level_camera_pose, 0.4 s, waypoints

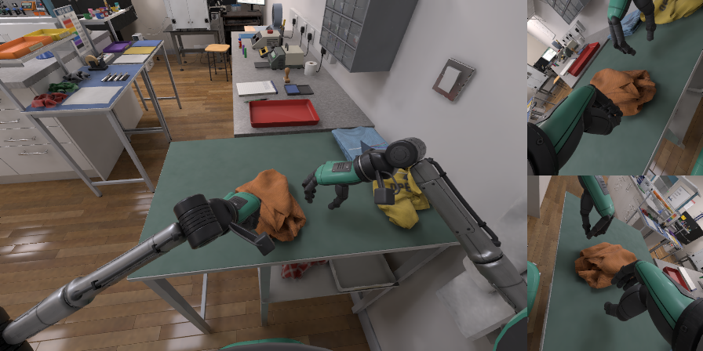R 148 433 332, -4 100 2, -90 -4 43, 38, tips 15 20 124, 21 73 125, 4 74 125, -12 74 122, -27 76 110. L -31 460 276, 4 100 8, -43 9 -90, 0, tips 14 -45 122, 22 -53 127, 3 -50 125, -13 -51 122, -28 -53 109. Base. Head -5 44. Camera 1422, 0 71 70, 100 0 0
R537608333496600502410496543038t500500500i500500500m500500500r500500500l500500500 L492615319504600508457509410000t500500500i500500500m500500500r500500500l500500500 B500500500 E500500

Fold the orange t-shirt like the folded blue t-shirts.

R532612333495600502410494543040t500499500i500501500m500501500r500501500l500501500 L480607323514599503457509410021t500518501i500489500m500487500r501489500l500489500
